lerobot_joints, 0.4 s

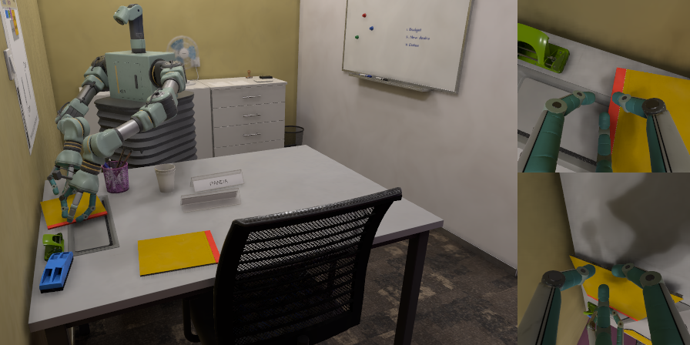R joints 58 -12 -65 62 51 -91 -35, 616 170 31, 51 17 -84, -55 82 -17, 29, tips 0 -23 147, 19 11 147, -19 11 146. L joints 79 38 -98 50 -99 50 -78, 727 363 31, 49 -12 -86, 17 -96 23, 30, tips 0 23 147, 20 -11 147, -21 -11 147. Torso joints 304. Base. Camera 1436 1456 625, -81 -47 -36, -50 86 0
{"right_j1.pos": 58.5, "right_j2.pos": -12.5, "right_j3.pos": -64.8, "right_j4.pos": 61.8, "right_j5.pos": 50.6, "right_j6.pos": -90.6, "right_j7.pos": -35.3, "right_grip.pos": 20, "right_thumb_x.pos": 0.0, "right_thumb_y.pos": -22.7, "right_thumb_z.pos": 146.7, "right_index_x.pos": 19.2, "right_index_y.pos": 11.3, "right_index_z.pos": 146.6, "right_middle_x.pos": -19.4, "right_middle_y.pos": 11.0, "right_middle_z.pos": 146.3, "left_j1.pos": 79.5, "left_j2.pos": 38.0, "left_j3.pos": -98.5, "left_j4.pos": 50.2, "left_j5.pos": -99.0, "left_j6.pos": 49.8, "left_j7.pos": -78.2, "left_grip.pos": 21, "left_thumb_x.pos": 0.0, "left_thumb_y.pos": 22.8, "left_thumb_z.pos": 146.8, "left_index_x.pos": 19.7, "left_index_y.pos": -11.5, "left_index_z.pos": 146.5, "left_middle_x.pos": -20.9, "left_middle_y.pos": -10.7, "left_middle_z.pos": 146.8, "t1.pos": 304.4, "forward.pos": 0.0, "left.pos": 0.0, "turn_left.pos": 0.0}

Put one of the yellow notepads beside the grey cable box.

{"right_j1.pos": 56.6, "right_j2.pos": -9.6, "right_j3.pos": -64.5, "right_j4.pos": 68.6, "right_j5.pos": 50.9, "right_j6.pos": -93.3, "right_j7.pos": -32.5, "right_grip.pos": 20, "right_thumb_x.pos": 0.0, "right_thumb_y.pos": -22.9, "right_thumb_z.pos": 146.0, "right_index_x.pos": -0.9, "right_index_y.pos": 21.7, "right_index_z.pos": 140.2, "right_middle_x.pos": -19.8, "right_middle_y.pos": 11.1, "right_middle_z.pos": 146.4, "left_j1.pos": 78.4, "left_j2.pos": 35.3, "left_j3.pos": -96.0, "left_j4.pos": 42.0, "left_j5.pos": -94.2, "left_j6.pos": 52.3, "left_j7.pos": -86.8, "left_grip.pos": 27, "left_thumb_x.pos": 0.0, "left_thumb_y.pos": 23.0, "left_thumb_z.pos": 146.8, "left_index_x.pos": 19.9, "left_index_y.pos": -11.7, "left_index_z.pos": 146.7, "left_middle_x.pos": -35.8, "left_middle_y.pos": 6.2, "left_middle_z.pos": 144.7, "t1.pos": 304.5, "forward.pos": 0.0, "left.pos": 0.0, "turn_left.pos": 0.0}
